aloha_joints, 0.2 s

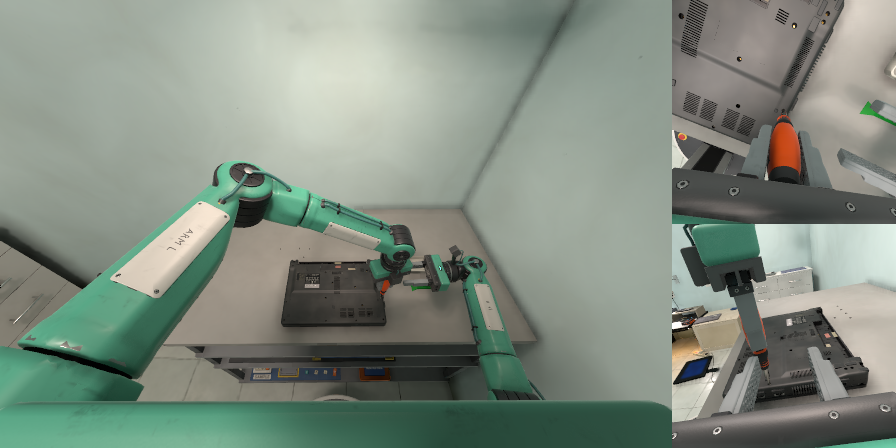R joints 10 18 6 78 -81 99 -91, 526 -229 119, 0 99 -12, 100 1 0, 50. L joints 87 -8 -118 81 91 -63 -75, 487 -156 123, 0 0 -100, 26 -96 0, 26. Torso joints 771. Base. Head 0 46. Camera 135 -2 763, 69 0 -72, 0 -100 0
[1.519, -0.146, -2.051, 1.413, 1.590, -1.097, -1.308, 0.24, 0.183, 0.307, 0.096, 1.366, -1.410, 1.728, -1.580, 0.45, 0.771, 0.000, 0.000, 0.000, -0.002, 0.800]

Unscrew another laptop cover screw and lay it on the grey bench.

[1.525, -0.148, -2.056, 1.414, 1.599, -1.094, -0.767, 0.00, 0.183, 0.308, 0.099, 1.379, -1.407, 1.728, -1.565, 0.45, 0.765, 0.000, 0.000, 0.000, -0.001, 0.801]
